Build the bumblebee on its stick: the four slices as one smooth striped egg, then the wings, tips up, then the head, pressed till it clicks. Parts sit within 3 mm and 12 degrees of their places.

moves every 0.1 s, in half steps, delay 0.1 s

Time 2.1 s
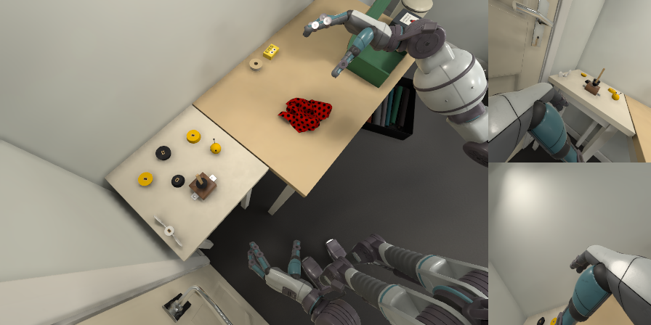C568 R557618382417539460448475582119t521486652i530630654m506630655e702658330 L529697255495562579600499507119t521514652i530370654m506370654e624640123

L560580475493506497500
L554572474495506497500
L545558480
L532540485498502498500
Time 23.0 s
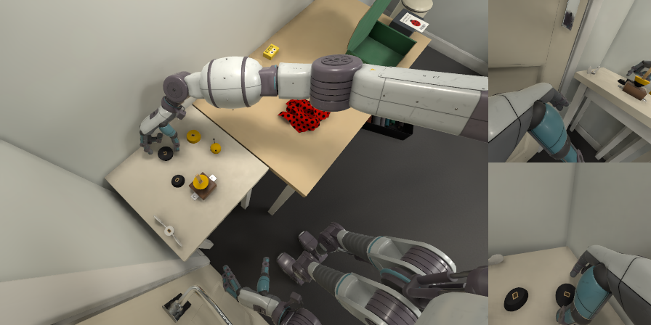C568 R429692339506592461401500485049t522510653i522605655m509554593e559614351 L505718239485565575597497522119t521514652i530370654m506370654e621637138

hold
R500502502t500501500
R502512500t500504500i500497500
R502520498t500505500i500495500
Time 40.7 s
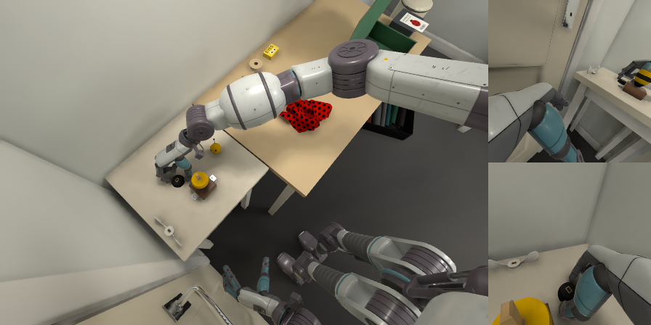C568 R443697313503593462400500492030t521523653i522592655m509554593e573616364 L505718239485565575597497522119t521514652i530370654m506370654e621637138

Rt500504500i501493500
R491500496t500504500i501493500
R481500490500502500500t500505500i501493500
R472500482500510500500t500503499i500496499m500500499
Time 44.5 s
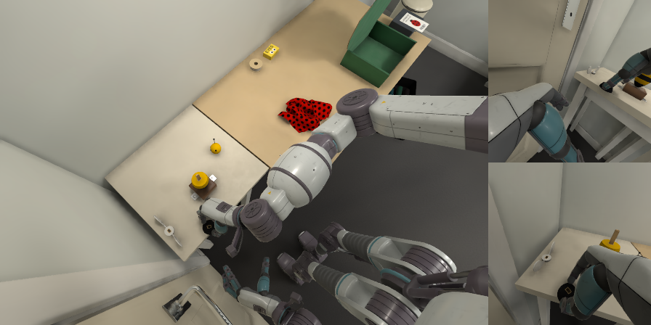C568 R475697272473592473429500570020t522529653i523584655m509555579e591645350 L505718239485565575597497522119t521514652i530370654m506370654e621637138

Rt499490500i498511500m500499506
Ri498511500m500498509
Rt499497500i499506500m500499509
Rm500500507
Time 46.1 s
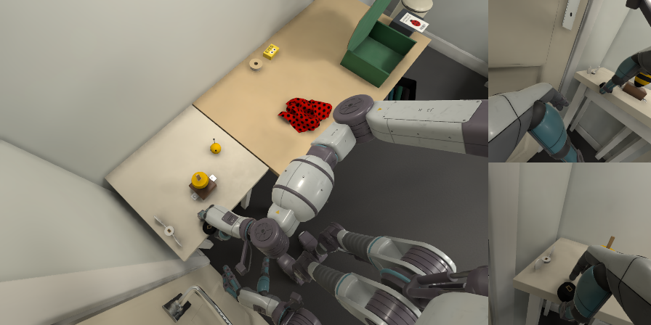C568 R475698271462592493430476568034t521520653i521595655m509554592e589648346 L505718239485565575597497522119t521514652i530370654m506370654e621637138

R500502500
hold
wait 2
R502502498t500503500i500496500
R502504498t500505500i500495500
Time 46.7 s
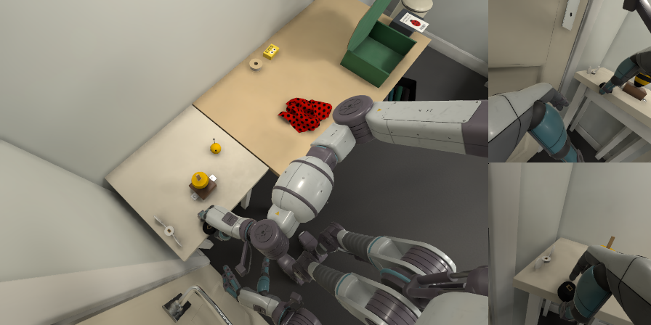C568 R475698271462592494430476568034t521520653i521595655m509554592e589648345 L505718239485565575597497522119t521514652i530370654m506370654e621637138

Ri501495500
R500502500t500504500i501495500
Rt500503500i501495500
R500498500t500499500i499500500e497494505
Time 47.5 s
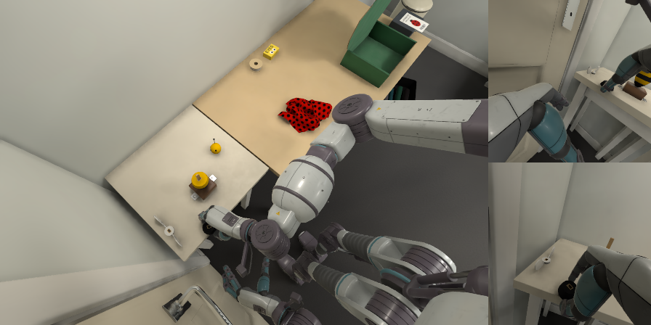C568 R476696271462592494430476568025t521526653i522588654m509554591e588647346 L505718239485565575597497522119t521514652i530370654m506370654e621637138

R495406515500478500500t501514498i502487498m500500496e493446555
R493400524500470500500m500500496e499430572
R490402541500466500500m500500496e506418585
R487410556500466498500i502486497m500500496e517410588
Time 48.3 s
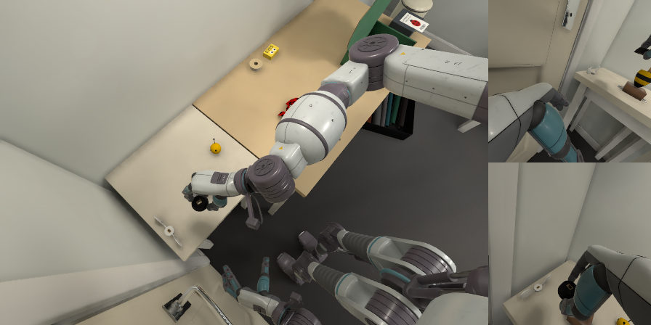C568 R471662287467592481410475535024t521527653i523587655m509555581e592616375 L505718239485565575597497522119t521514652i530370654m506370654e621637138

R476490591498472500500m500501499e533422550
R482494578498478500500e522432536
R486494558498488500500
R488496541498494500500
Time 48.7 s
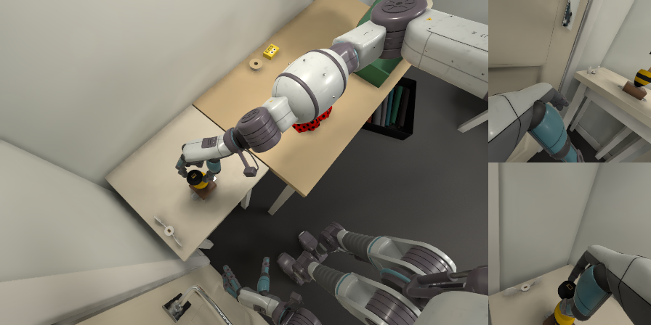C568 R466659306472592474404475516024t521527653i523587655m509555579e598600386 L505718239485565575597497522119t521514652i530370654m506370654e621637138

R495500524
R497500513
hold
hold
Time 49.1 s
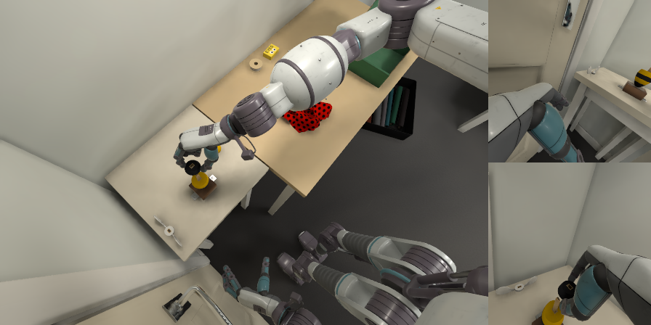C568 R465659312473592472404475513024t521527653i523587655m509556579e600596388 L505718239485565575597497522119t521514652i530370654m506370654e621637138

hold
R505502493
R510504488
R511508483500502500500
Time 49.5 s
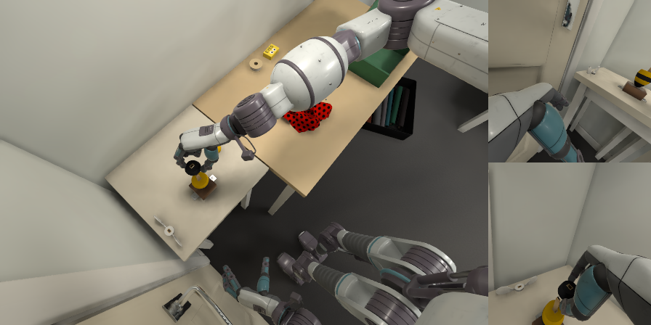C568 R465659311473592472404475513024t521527653i523587655m509556579e600596388 L505718239485565575597497522119t521514652i530370654m506370654e621637138

R510508481
R510512481
R508512488
R503512495
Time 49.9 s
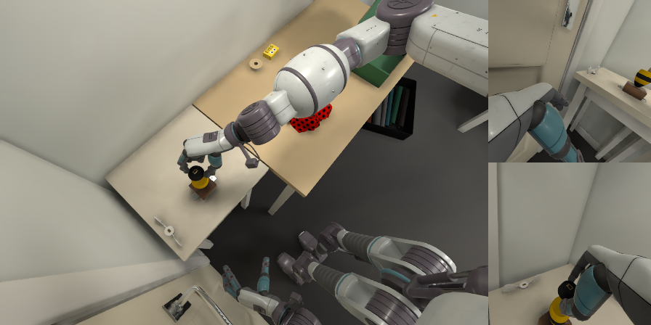C568 R468661307472592473404475514024t521527653i523587655m509556579e601600387 L505718239485565575597497522119t521514652i530370654m506370654e621637138

R500510498
R500510500
R500508500
R500504500
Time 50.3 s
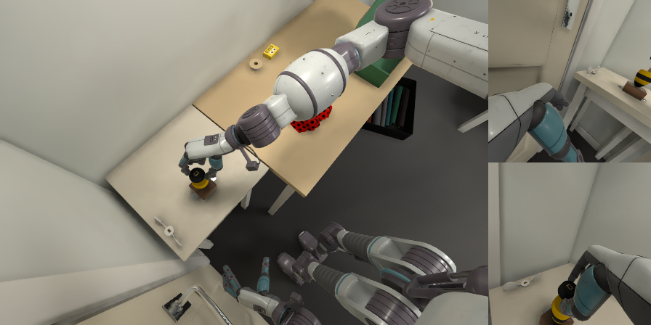C568 R468664307472592473404475514024t521527653i523587655m509556579e601602386 L505718239485565575597497522119t521514652i530370654m506370654e621637138

R500502500
Re496494501
hold
hold
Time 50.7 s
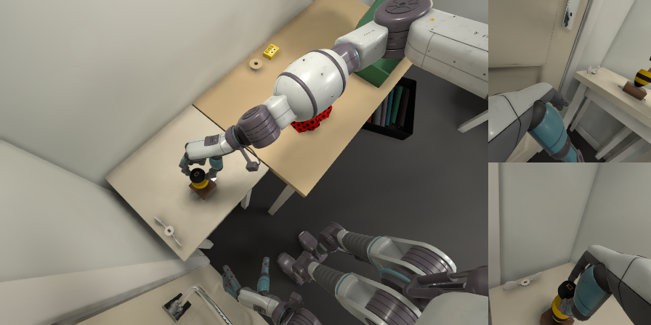C568 R468664307472592473404475514024t521527653i523587655m509556579e601602386 L505718239485565575597497522119t521514652i530370654m506370654e621637138

R500510500t501510498i501490498
R500522500t500503500i500497500
R502534500t500499500i500501500
R500540500
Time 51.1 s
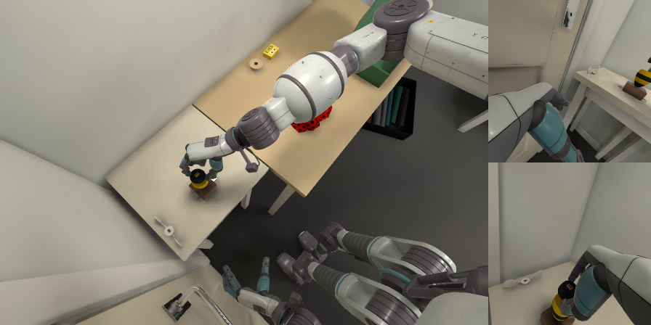C568 R468667307472592473404475514026t521526653i522588655m509556579e601603386 L505718239485565575597497522119t521514652i530370654m506370654e621637138

R500534500t500499500i500501500
R500522502
Rt500497500i500503500
R502504500t500494500i499507500m500499504
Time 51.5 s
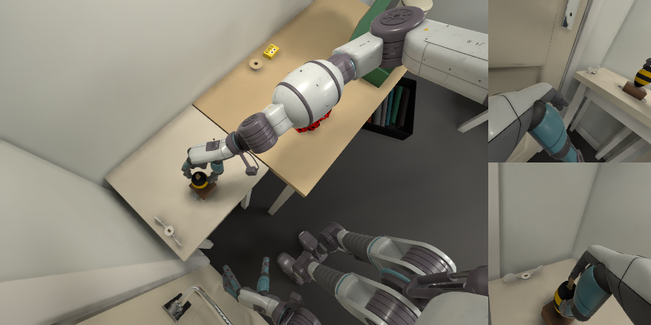C568 R468673307472592473404475514028t521524653i522590655m509556579e602608384 L505718239485565575597497522119t521514652i530370654m506370654e621637138

Rt500493500i499508500m500498508
Rt500496500m500498509
Rm500500508
Rm500501506
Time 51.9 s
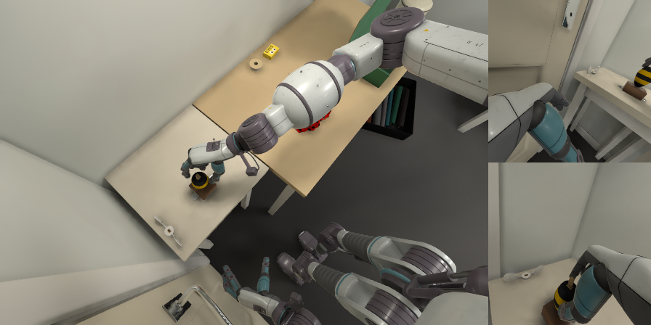C568 R468673307472592473404475514037t521518653i521598655m509553587e602608384 L505718239485565575597497522119t521514652i530370654m506370654e621637138

hold
hold
R500488500t500502500i500498500m500500501e495486503
R498472498t500506500i500494500
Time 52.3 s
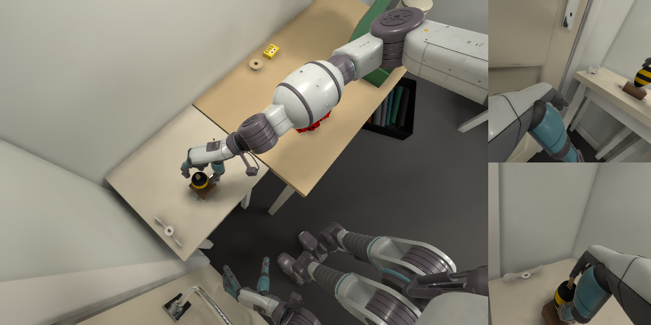C568 R468673307472592473404475514038t521518653i521598655m509554592e602608384 L505718239485565575597497522119t521514652i530370654m506370654e621637138

R496448499500498498500t500509500i501491500
R492436493499492496500t500511500i501490500
R473426481499482494500t500510500i501494500e446398516
R454438465498472490500t500503500i501494500
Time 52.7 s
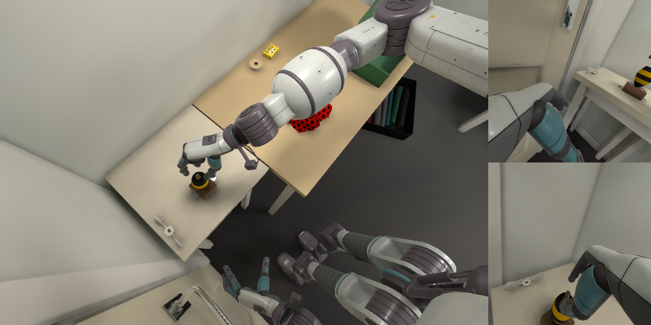C568 R467662306475592471403477511023t521528653i522588655m509554592e599600386 L505718239485565575597497522119t521514652i530370654m506370654e621637138

R435476453497466488500t500503500
R429518448495466487500i500496499
R437538456496472489500t501507498i501492498m500500498
R448534468498478492500t500500499i500499500m500500501e411448445
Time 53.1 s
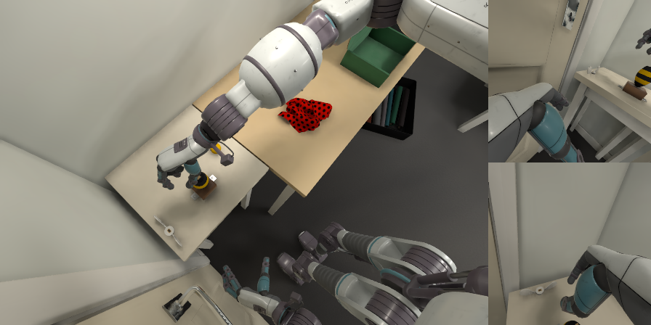C568 R455660296490593465402485488016t521532653i523582654m509554592e578576382 L505718239485565574597497522119t521514652i530370654m506370654e621637138

R457534472501482494500t500499500i500502501e439506454
R457542470501480494500t499498501i499504501e460572457
R452546465501476494500
R447552460498474492500
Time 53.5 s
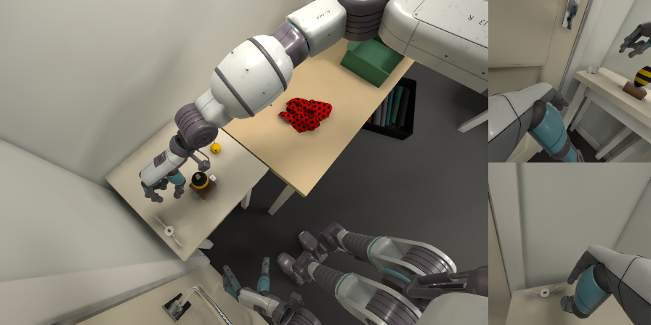C568 R446668289501593464404490473015t521532653i523583655m509554593e563576371 L505718239485565575597497522119t521514652i530370654m506370654e621637138

R441556455500472492500
R446560456502472491500e447606397
R455554463503476493500e455596397
R468550474503482495500e464566409
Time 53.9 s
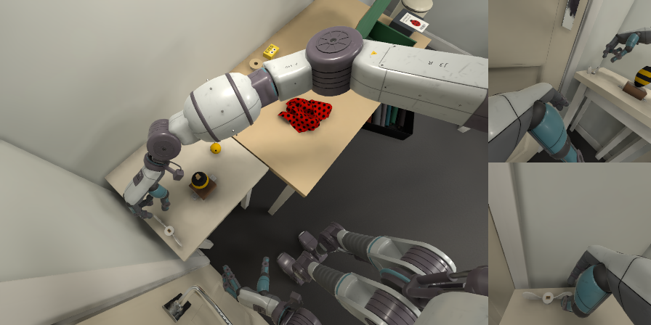C568 R435679280515593465411497454015t521533653i523583655m509554593e553600353 L505718239485565575597497522119t521514652i530370654m506370654e621637138

R481540486502490498500e474534438
R489530494502496500500e487514466
R498522498
R500510500
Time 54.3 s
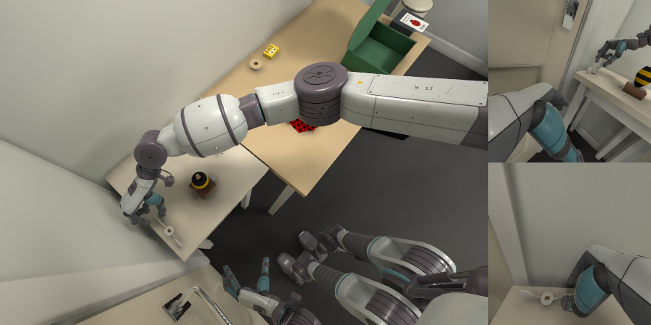C568 R431688277519592467415499448015t521533653i523583655m509554593e547610339 L505718239485565575597497522119t521514652i530370654m506370654e621637138

hold
hold
R500502500t500501500i500499500
R500508500t500504500i500496500
R498516500t500506500i500495500
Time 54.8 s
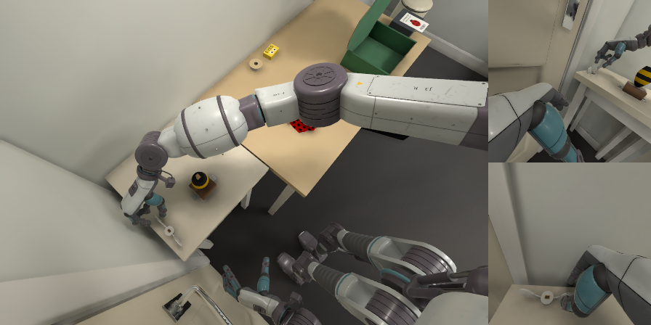C568 R431688277519593467415499448015t521533653i523583655m509554593e547610338 L505718239485565575597497522119t521514652i530370654m506370654e621637138

R498526500i501495500
R500532500t500504500i501495500
R502528500t500504500i501495500
R500518500t500504500i500495500
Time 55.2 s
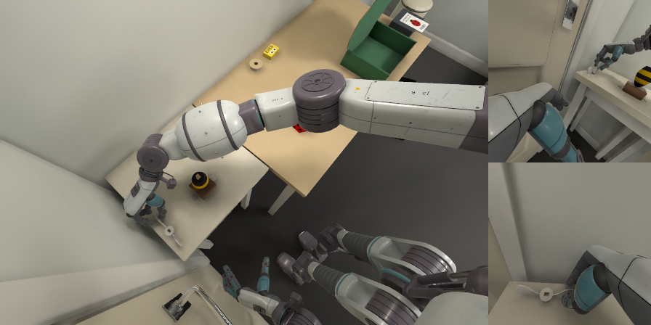C568 R431693277519592467415499448006t521539653i524577655m509554593e547613335 L505718239485565575597497522119t521514652i530370654m506370654e621637138

Rt500504500i500495500
R500504500t500504500i500495500
Rt500504500i501495500
Rt500504500i501494500
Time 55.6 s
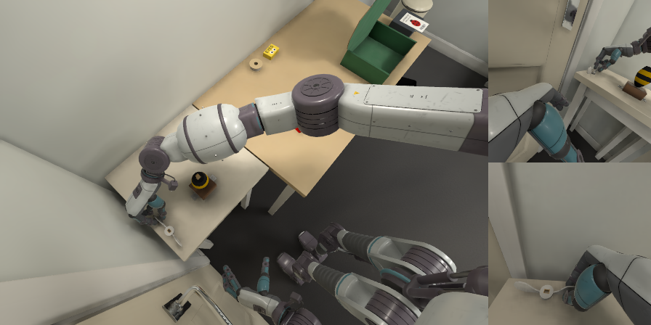C568 R431695277519593467415499448000t521544653i524571655m509554593e547614334 L505718239485565575597497522119t521514652i530370654m506370654e621637138

Rt500504500
R500498500t500505500
R500488500t500505498i501493497m500500499
R502474502t501512496i502486495m500499496
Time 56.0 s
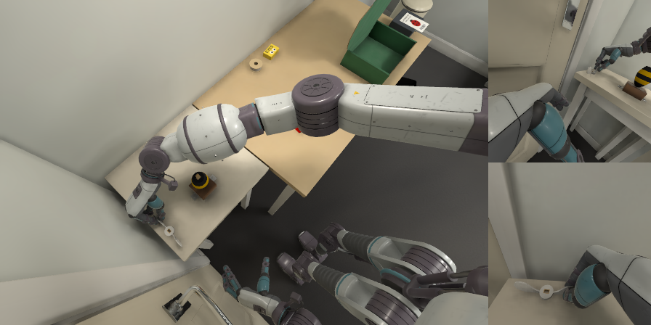C568 R431695277519593467415499448000t521547654i525567656m509554593e547614334 L505718239485565575597497522119t521514652i530370654m506370654e621637138

R511454512500506500500t502517493i503481492e517472550
R521442520500516500500i503483493m500500496
R528446527500526500500t502517494i503482493m500500496e544470583
R532458526498532500500m500500496e551480577
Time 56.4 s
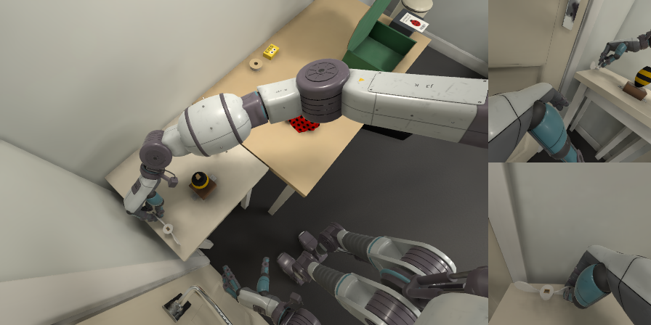C568 R433687279517593467412499453000t521548653i525565655m509553589e550609344 L505718239485565575597497522119t521514652i530370654m506370654e621637138

R532464526498536500500m500500496e548472573
R530464526498536500500e542456571
R532466526498536498500m500500496e538450563
R534470527498536498500
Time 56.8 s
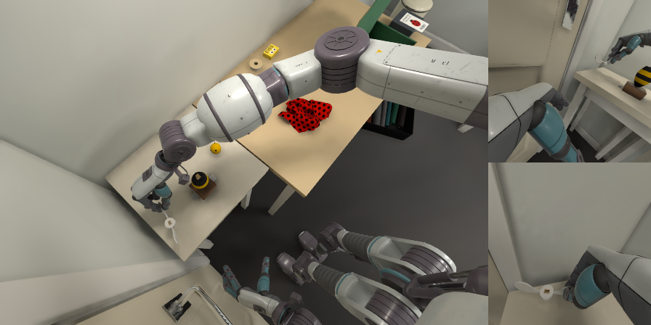C568 R439678285507593464403498476000t521548653i525565655m509554584e560602360 L505718239485565575597497522119t521514652i530370654m506370654e621637138

R534468527500536498500m500500496
R534470527500536498500
R534470525500536500500m500501498
R534470527500538500500
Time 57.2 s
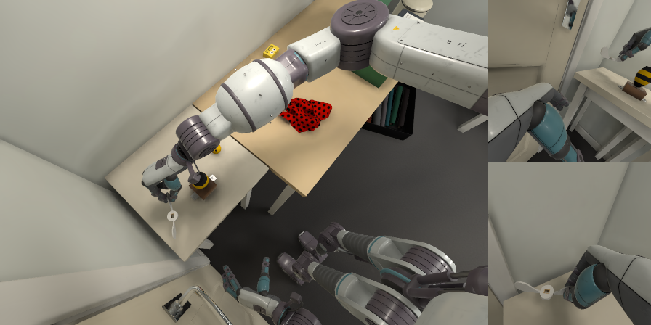C568 R446672291498593462400499503000t521548653i525565655m509554580e569596371 L505718239485565575597497522119t521514652i530370654m506370654e621637138

R534472527500538500500m500502499e544518523
R533472528500536498500
R533470528500536498500
R532472526500536500500
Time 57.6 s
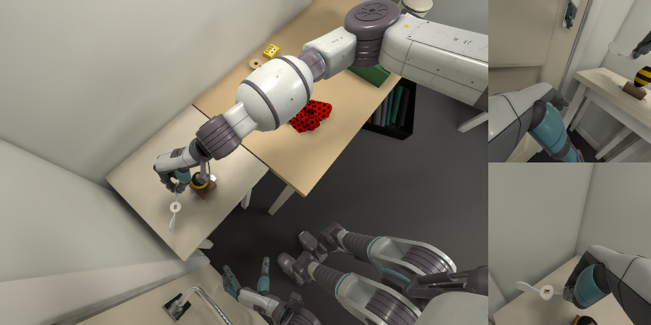C568 R453665297488592464405499530000t521548653i525565655m509556579e579600376 L505718239485565575597497522119t521514652i530370654m506370654e621637138

R534472527500536500500
R534472527500536498500e520508508
R534474527502538498500e513504505
R532476526502538498500e511506502
